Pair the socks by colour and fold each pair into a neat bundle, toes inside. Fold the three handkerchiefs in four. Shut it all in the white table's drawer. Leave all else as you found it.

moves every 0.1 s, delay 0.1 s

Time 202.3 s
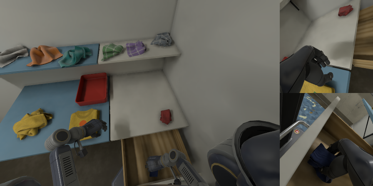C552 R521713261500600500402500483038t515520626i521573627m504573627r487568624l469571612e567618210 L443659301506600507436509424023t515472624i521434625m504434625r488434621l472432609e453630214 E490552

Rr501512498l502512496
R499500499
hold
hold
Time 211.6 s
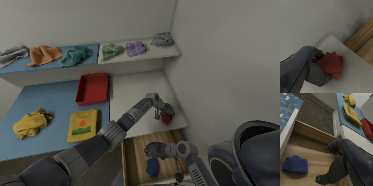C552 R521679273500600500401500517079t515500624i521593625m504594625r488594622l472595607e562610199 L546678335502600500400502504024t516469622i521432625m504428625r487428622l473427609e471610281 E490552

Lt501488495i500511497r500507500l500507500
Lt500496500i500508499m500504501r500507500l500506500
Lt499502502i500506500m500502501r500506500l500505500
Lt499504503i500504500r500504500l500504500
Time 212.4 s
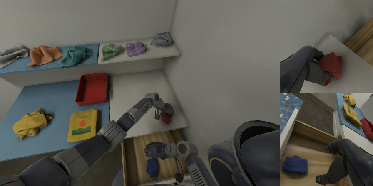C552 R521679273500600500401500517079t515500624i521593625m504594625r488594622l472595607e562610199 L547678335502600500400502504009t516463623i521440625m504437624r487441622l472440610e471610281 E490552

Lm500500501
Lt500503501i500499501
Lr500501500
Ll500501500
L498495498i500501500
L498489498m500501500r500501500
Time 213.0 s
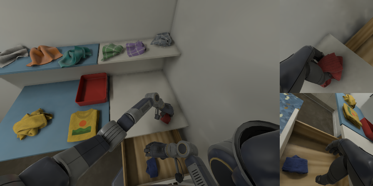C552 R521679273500600500401500517079t515500624i521593625m504594625r488594622l472595607e562610199 L546678335502600500400502504013t516467624i521439626m504438625r487443622l472441610e471610281 E490552

L498485497
L497482496
L495482494l500501500
L493483493
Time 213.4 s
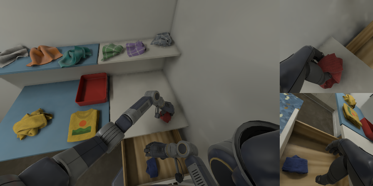C552 R521679273500600500401500517079t515500624i521593625m504594625r488594622l472595607e562610199 L546671334502600500400502504013t516467624i521440625m504438625r487444622l472442610e468612280 E490552

L491484492
L491485492
L491488492r500501500
L492491492
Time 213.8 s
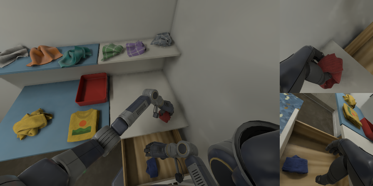C552 R521679273500600500401500517079t515500624i521593625m504594625r488594622l472595607e562610199 L542665331502600500400502503013t516468624i521440625m504439625r487444622l472443610e464616278 E490552

L495495495
L498498498
hold
hold
hold
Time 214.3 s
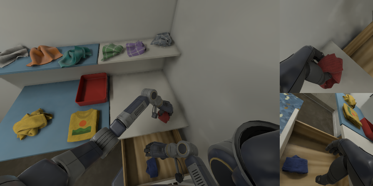C552 R521679273500600500401500517079t515500624i521593625m504594625r488594622l472595607e562610199 L541663330502600500400502503013t516468624i521440625m504439625r487445622l472443610e462617277 E490552

hold
hold
L500500499
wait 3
R500500499500501500500 L492498496
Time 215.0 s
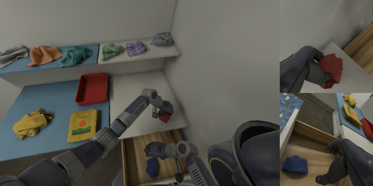C552 R521679273500600500401500517079t515500624i521593625m504594625r488594622l472595607e562610199 L541663330502600500400502504013t516468624i521440625m504439625r487445622l472443610e462617277 E490552

R500500499500502500500 L485496493
R501500499500503500500 L480495491
R503500499500503500500 L476495489
R504500500500504499500 L473495486
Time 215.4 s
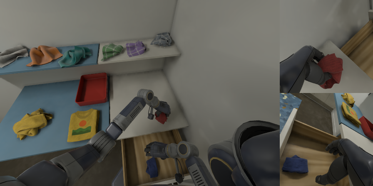C552 R522679273500600500402500520079t515500624i521593625m504594625r488594622l472595607e562609198 L536662328502600500400502503013t516468624i521440625m504439625r487445622l472443610e458620274 E490552

R504500500501504499500 L471495485
R505500500501504500500 L472496484
R506500500500504500500e493501499 L473497483
R506501500500504500500 L474498482500500501500
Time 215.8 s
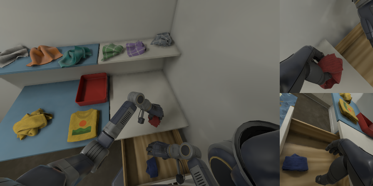C552 R525679274500600500404500526079t515500624i521593625m504594625r488594622l472595607e561608197 L523659321502600500400502503013t516468624i521440625m504439625r487445622l472443610e451626266 E490552

R506500500500504500500 L476498482
R507500500500504500500 L477499481
R508500500500505500500 L478500480
R508500501500507500500 L479500479
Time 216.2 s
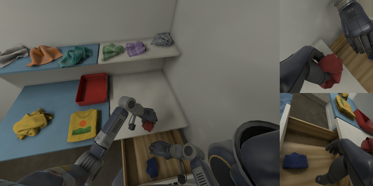C552 R528679274500600500405500533079t515500624i521593625m504594625r488594622l472595607e559607195 L512659313502600500400502503013t516468624i521440625m504439625r487445622l472443610e447630256 E490552

R509499502500508500500 L480501478500501502500
R510498503500509499500 L481503475
R511497504500509499500 L481504473500500502500
R512496505500509500500 L482505471500500502500
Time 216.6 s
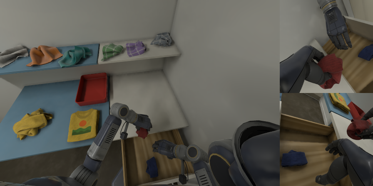C552 R533678276500600500410500544079t515500624i521593625m504594625r488594622l472595607e556605194 L503660303500600500400500504013t516468624i521440625m504439625r487445622l472443610e444632245 E490552

R512494506500509500500 L482507470500501502500
R512494507501509500500 L484508469500501502500
R512494507501509500500 L485509469499500502500
R512493508500509500500 L487510470499500502500
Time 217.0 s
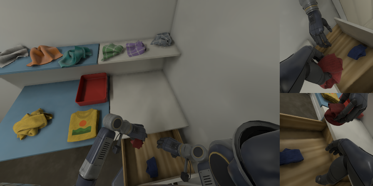C552 R538676279500600500417500555079t515500624i521593625m504594625r488594622l472595607e553605193 L497662292498600501400497505013t516468624i521440625m504439625r487445622l472443610e443633229 E490552

R511492509500509500500 L489510472500501502500
R510493509500509499500 L492510474500501502500
R509493510500509499500 L494511475500500502500
R508492512500510500500 L496514477500501503500
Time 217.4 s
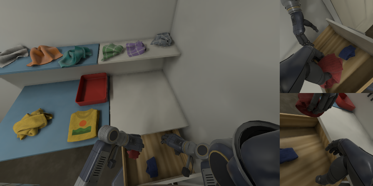C552 R543672284500600500426500568079t515500624i521593625m504594625r488594622l472595607e550606194 L492667278494600500400494505013t516468624i521440625m504439625r487445622l472443610e442631215 E490552

R506490514500512500500 L498517479500501503500
R504489520500513500500 L500520480500501502500
R503488525501513500500 L500524480500501502500
R502487528501514500500 L500528482501501502500
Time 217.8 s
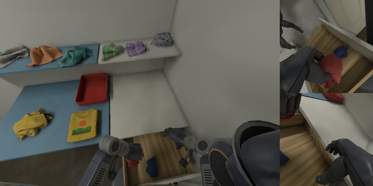C552 R546668292500600500440500580079t515500624i521593625m504594625r488594622l472595607e547610197 L491675270490600500401490507013t516468624i521440625m504439625r487445622l472443610e441627205 E490552

R501487530500514499500 L501530483501501502500
R499488529500513499500 L501530486500501502500
R497488528500513500500 L500530489500501502500
R496489526500511500500 L499530492
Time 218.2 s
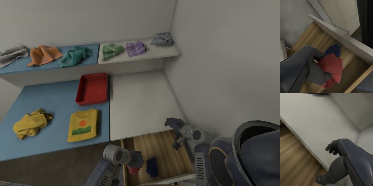C552 R547663304500600500456500590079t515500624i521593625m504594625r488594622l472595607e545618206 L492687264487599501401487508013t516468624i521440625m504439625r487445622l472443610e440625200 E490552

R495490523501508500500 L499530494
R495491522501507500500 L500530495
R495492522500507500500 L500530495
R495493521500507500500 L499530497
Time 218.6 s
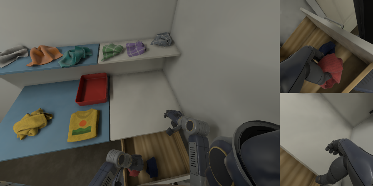C552 R545658316500600500470500596079t515500624i521593625m504594625r488594622l472595607e545624216 L492702261486599501401486508013t516468624i521440625m504439625r487445622l472443610e439625200 E490552

R495494519500507500500 L500530498
R496495516500505500500 L502528499
R496496513501504500500 L505524500
R497497510501504500500 L506519501
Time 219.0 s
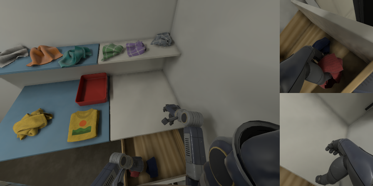C552 R544656325500600500479500598079t515500624i521593625m504594625r488594622l472595607e546629225 L493715260486599501401486508013t516468624i521440625m504439625r487445622l472443610e440627204 E490552

R497498507 L505514500
R498499503500501500500 L503507499
hold
hold
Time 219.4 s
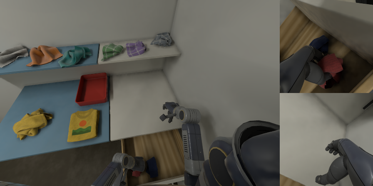C552 R543655328500600500483500598079t515500624i521593625m504594625r488594622l472595607e547630229 L495720261486599501401486508013t516468624i521440625m504439625r487445622l472443610e440629208 E490552

L499500499
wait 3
L500501500
hold
hold
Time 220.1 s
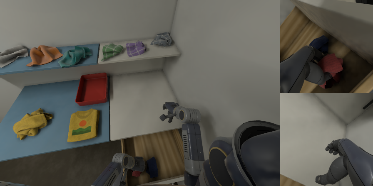C552 R543655328500600500483500598079t515500624i521593625m504594625r488594622l472595607e547630229 L495720261486599501401486508013t516468624i521440625m504439625r487445622l472443610e440629208 E490552

L499500499
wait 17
L499501499t499501500i500499500m500499500r500499500l500499500
L498503499t499510501i500490501m500490501r500489501l499490502
L498504499t499523501i500476501m500479501r500472501l500477502
L498503499t500528501i500471500m500476501r500468500l500470499
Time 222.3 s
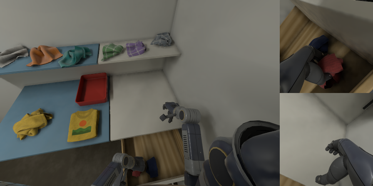C552 R543655328500600500483500598079t515500624i521593625m504594625r488594622l472595607e547630229 L494721261486599501401486508018t515470624i521438626m504436625r487442622l472440610e440629209 E490552

Lt500521500m500482500r501478499l501480498
Lt500511499i500489499m500488499r500488498l502488497
Lr500494499l501493497
hold
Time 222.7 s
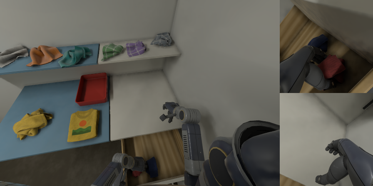C552 R543655328500600500483500598079t515500624i521593625m504594625r488594622l472595607e547630229 L494721261486599501401486508069t515496625i521410626m504413626r488412622l472413610e440629209 E490552

hold
L499500499
hold
hold
L499500499
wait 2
L499499499
hold
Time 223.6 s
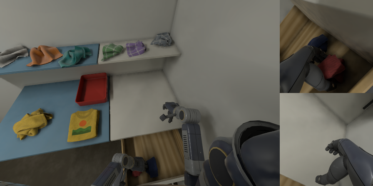C552 R543655328500600500483500598079t515500624i521593625m504594625r488594622l472595607e547630229 L494721261486599501401486508075t515498624i521408626m504408625r487407622l473410609e440629209 E490552

L499499499
L499494499
L499488500
L499482500e503498494
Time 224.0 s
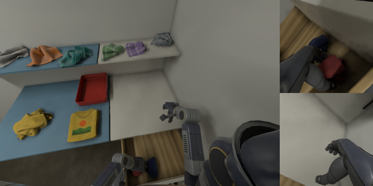C552 R543655328500600500483500598079t515500624i521593625m504594625r488594622l472595607e547630229 L494720260486599501401486508075t515498624i521408626m504408625r487407622l473410609e440629208 E490552

L499477500
L499474500
L499473501
L498472502500498499500
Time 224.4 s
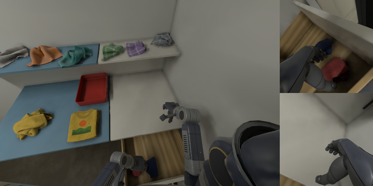C552 R543655328500600500483500598079t515500624i521593625m504594625r488594622l472595607e547630229 L494710261486599501401486508075t515498624i521408626m504408625r487407622l473410609e440627203 E490552

L498472503500496498500
L497473503500495497500
L496473504500496497500
L496474504500496498500
